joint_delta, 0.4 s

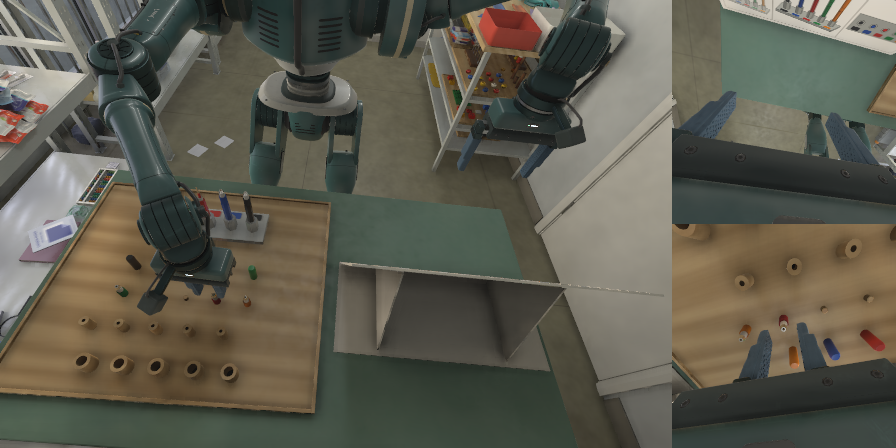R joints 84 8 -95 43 -89 82 -143, 611 -102 868, -1 0 -100, -3 -100 0, 32. L joints -18 117 18 107 114 -81 24, 393 396 1043, 0 0 -100, 0 -100 0, 110. Torso joints 380. Base. Camera 842 98 1420, -60 3 -80, -7 99 9

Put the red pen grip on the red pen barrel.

R497500499500498495479500 B500500500
